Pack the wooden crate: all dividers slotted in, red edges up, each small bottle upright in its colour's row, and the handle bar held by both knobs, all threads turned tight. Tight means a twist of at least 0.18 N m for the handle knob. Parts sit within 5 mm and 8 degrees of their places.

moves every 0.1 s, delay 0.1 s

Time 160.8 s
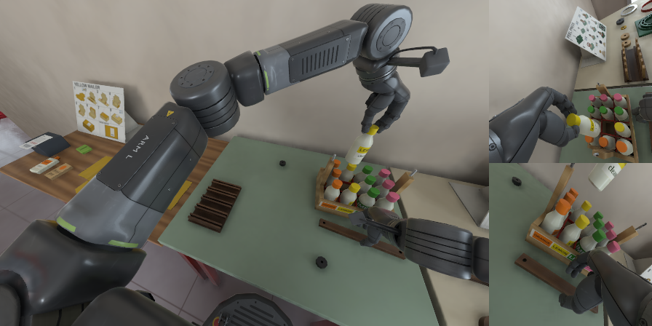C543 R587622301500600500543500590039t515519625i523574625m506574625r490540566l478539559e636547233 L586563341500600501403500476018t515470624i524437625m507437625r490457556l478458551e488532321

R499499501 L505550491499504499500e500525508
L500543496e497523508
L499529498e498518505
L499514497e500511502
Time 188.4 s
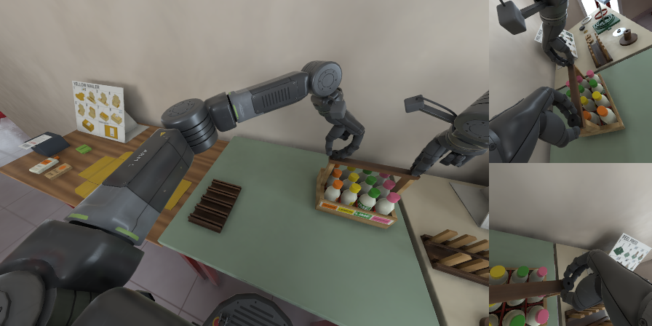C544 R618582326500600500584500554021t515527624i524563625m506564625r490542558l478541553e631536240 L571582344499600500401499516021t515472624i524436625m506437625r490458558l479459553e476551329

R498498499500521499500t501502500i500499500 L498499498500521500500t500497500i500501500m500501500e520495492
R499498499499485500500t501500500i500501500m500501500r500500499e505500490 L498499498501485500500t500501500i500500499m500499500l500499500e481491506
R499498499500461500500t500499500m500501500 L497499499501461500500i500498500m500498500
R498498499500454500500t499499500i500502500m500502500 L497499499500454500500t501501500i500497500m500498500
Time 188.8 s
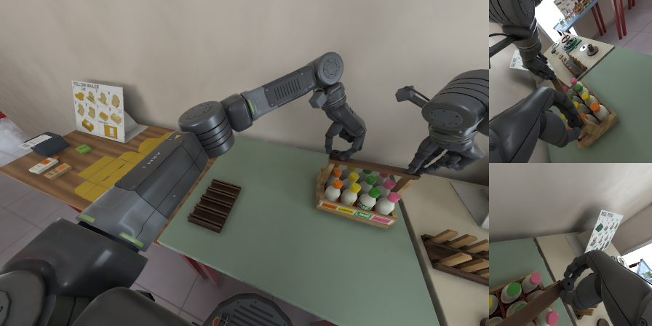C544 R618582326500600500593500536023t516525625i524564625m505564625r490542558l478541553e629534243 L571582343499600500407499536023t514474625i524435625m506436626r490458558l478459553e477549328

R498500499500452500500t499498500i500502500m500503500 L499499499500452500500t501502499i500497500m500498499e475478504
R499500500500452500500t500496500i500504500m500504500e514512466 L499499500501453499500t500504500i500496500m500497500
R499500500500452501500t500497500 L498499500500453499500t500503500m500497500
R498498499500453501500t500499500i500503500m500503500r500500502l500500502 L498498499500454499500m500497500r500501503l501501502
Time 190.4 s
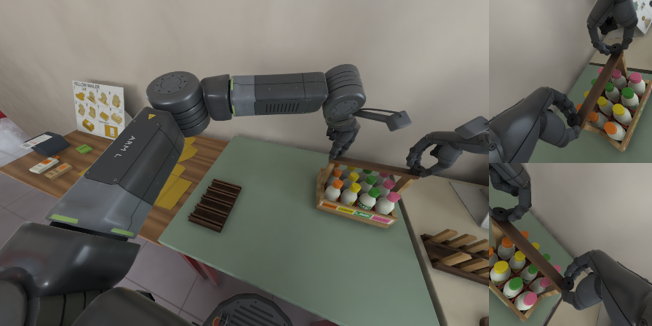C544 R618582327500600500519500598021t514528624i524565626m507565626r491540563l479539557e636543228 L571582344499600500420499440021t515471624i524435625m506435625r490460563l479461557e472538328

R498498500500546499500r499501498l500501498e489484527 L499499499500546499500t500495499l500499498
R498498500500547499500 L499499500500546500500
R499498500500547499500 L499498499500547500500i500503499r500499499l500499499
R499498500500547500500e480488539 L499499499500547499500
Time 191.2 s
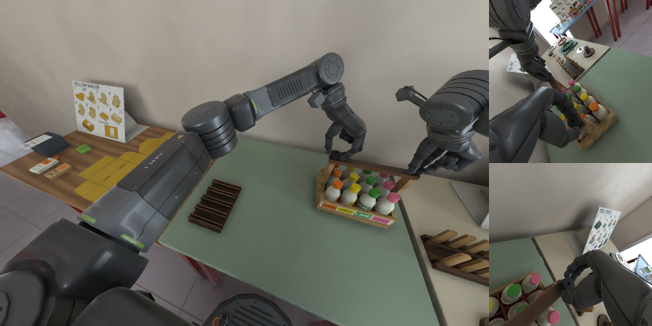C544 R618582326500600500598500520022t514527625i524564625m506564626r490542559l479540554e626533249 L571582343499600499414500552022t515473625i524436625m506436625r490459560l479459554e485549325

R498498499500454500500t499499499i500503500m500503500 L497499499500454500500t500501500i500498500m500497500
R499499499500453500500t499498500i500503500m500502500 L499499499500453499500t500502500i500497500m500498500e475475502
R499499499500453500500t500496500i500504500m500505500l500500501 L499499500500454499500t500503500i500497500m500497500
R499499499500453500500t500497500m500504500r500500502l500500502e510511473 L498499499500455500500i500497500r500500502l501500502
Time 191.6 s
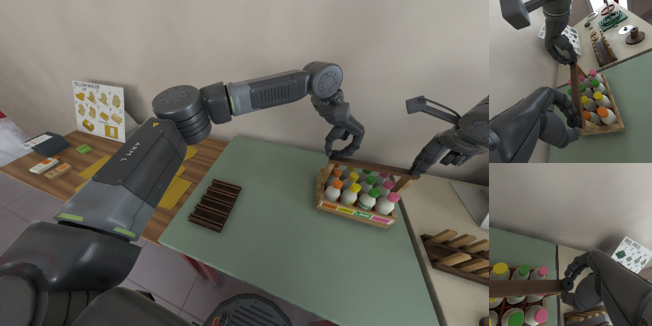C544 R618582327500600500564500577028t514525625i524568625m506568626r490541560l478540554e634539233 L571582343500600500401500485027t515475625i524432625m506433625r491460560l478460554e470538329

R499499499500453500500t501499500m500502500r500500504l500500503 L498499499500455500500m500498500
R499499499501453500500r500500504 L499498499500454500500r500500502l500500502e518468484
R499499499501453500500t501503500i500499500m500498500r500500504l501499503 L499499500500453500500t500498500i500501500m500501500r500500505l500500504
R499498500501453500500t500507500i500495500m500494500 L499499500500453500500t500494500i500505500m500505500
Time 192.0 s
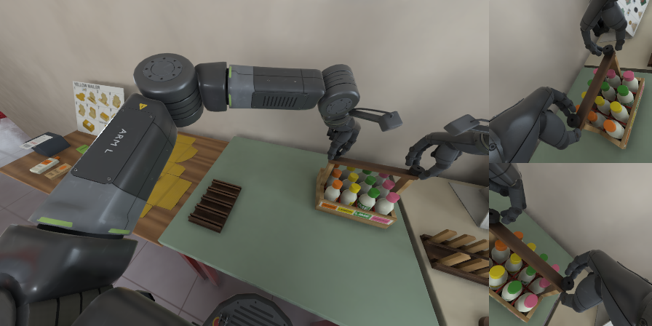C544 R618582327500600499512501599033t515523625i524570625m506571626r490540564l478540557e636543227 L571582344500600499424499435031t515477624i524430625m506430625r491460562l479461556e473528325

R499498501500453500500i500495500 L499498499500452500500
R499498501500465501500t500506500i500495500m500494500l500500501 L499499499500464500500t500495500i500505500m500505500e529505490
R498498500501498501500t500501499i500499499m500498499 L499499499500498500500t501500500i500505500m500505500e501519508
R498499499500530500500t500506498i499498499m500497498r500500499l500500499 L498499500500530500500t502496499i500501500m500502499r499500499e476521519
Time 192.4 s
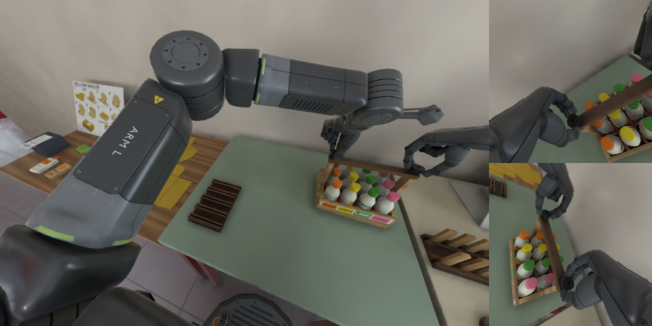C544 R618582327500600500453500588023t515528625i524566626m506565626r490540566l479539559e636547231 L571582344500600500476500403023t514473625i524435626m506434626r491460566l479461560e484524319

R497499499500545499500t499508498r500500497l501500497 L497499499500545500500t502492498i499501499m500502498r500500497l500500498
R498497499501547500500 L498499498500547500500t500492498i499500499r500500497
R499498500501547500500t502506499i500498500r500500497l501500497 L499499499500548500500t499493498i499504499m500503499r500500497l501500497
R499498500500547500500t504506499r500500497 L499499499500547499500t498494499r500500497e484523511
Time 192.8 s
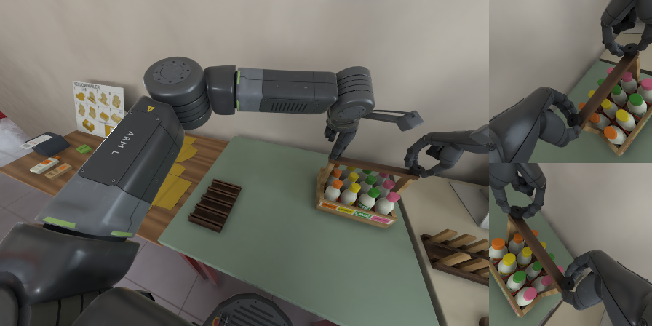C544 R618582327500600500503500600022t513529624i523566625m507565625r490540564l479539557e636544227 L571582344499600500431499428022t516471624i524434625m506435625r490460564l479461558e474533326

R499498500500547499500r500500497l500501498 L499499499499547499500l500500498
R499498500500546499500 L499498500500546499500
R499498500500547499500e486485533 L499499500500547500500r500499498l500499498e515526501
R499498500500547499500r500501499l500501499 L499499499500547500500e526518496
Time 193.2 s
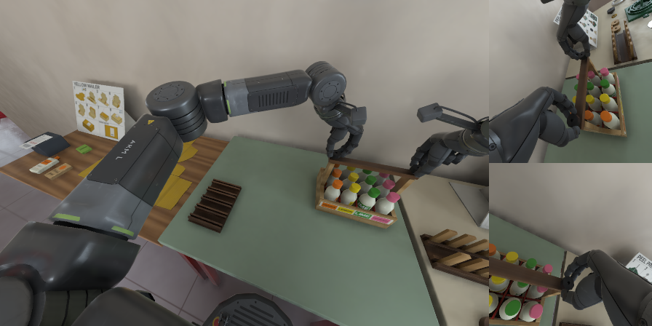C544 R618582326500600500570500572022t515528625i524565625m507565625r490540560l479540554e632538237 L571582344500600500400500494021t515472625i524435625m506435625r490460561l479460555e472546330

R499498500500547499500 L499499499500547500500
R499498500499544500500t502505499m500498500 L499498500500544499500i500503499r500499499
R499498500499517500500t501503500i500499500m500499500 L499499499500517499500t500498500i500501500m500501500
R499498500499482500500t501500500i500501500m500501500r500499501l500499501e506500488 L499498499501482500500t500501500i500499500m500499500r500500501e481491506
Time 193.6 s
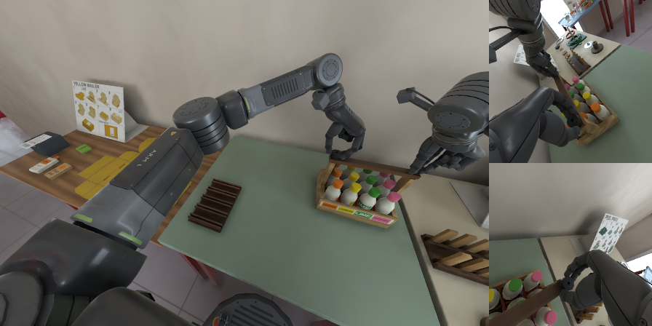C544 R618582326500600500598500518022t514528625i524565625m507565625r490541560l479541554e626535249 L571582343500600499415500553021t515472625i524436625m506436625r491459559l479459554e485549326

R499498499500460500500t500499500i500502500m500502500 L498498499501459500500m500498500r500501501
R498498498500454500500i500503500m500502500 L498499498501454500500t500501500i500498500m500498500e465478507
R499499498500452500500t499498500i500503500m500502500 L498500499500453500500t500502500i500498500m500497500
R499499499500453500500t500496500i500504500m500504500 L499499499500454499500t500504500i500496500m500496500e488467496
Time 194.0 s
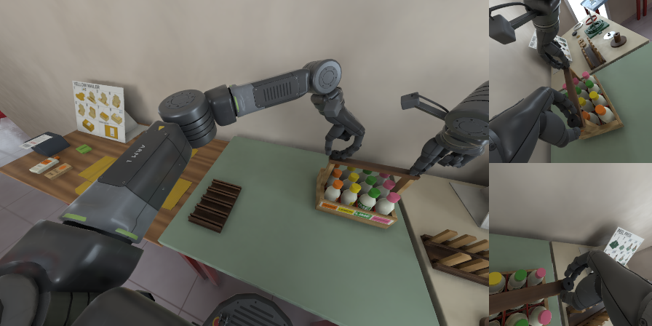C544 R618582327500600500581500559025t515526625i524567625m507567625r490540561l478540555e632537240 L571582343499600500400499509025t514474625i524434626m506434625r491460560l479459554e473544329

R500500500500454500500 L499499500500454499500r500500501l500501501
R499499500500454500500i500501500m500502500r500500502l500500502e507510479 L498498499500455499500r500500502l500502503
R499498499501454500500t500500499r500501503l500500503 L498498499500454500500e518469484
R499498499501453500500t500505499i500499500m500499500r500500505l501499505 L499499499500454500500t501496500i500502500m500501500r499500505l500500504
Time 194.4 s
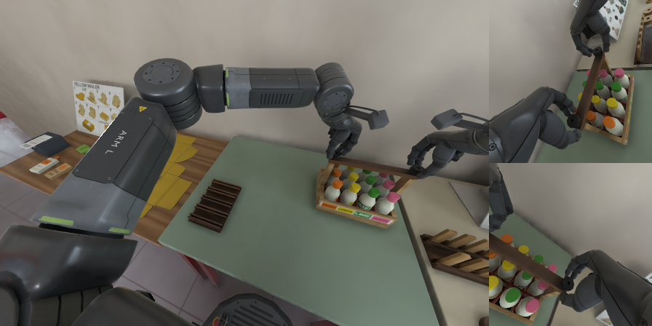C544 R618582327500600499521501598033t515522625i524570625m507570625r490540562l478540556e636542227 L571582343500600500419500441032t514477625i524430626m506430625r491460562l479461556e472527325

R499498500501452501500t500507500i500495500m500495500 L500498499500452500500t501492500i500506500m500505500
R500499500500452501500t500505500 L499500500500452500500
R499498500501465501500t500504500i500495500m500495500 L499499500500466500500t500494500i500506500m500505500r500500501e528506491
R498499500501501500500t500501500i500499500m500499500 L499499500500501500500t501499499i500501500m500505500e500519509
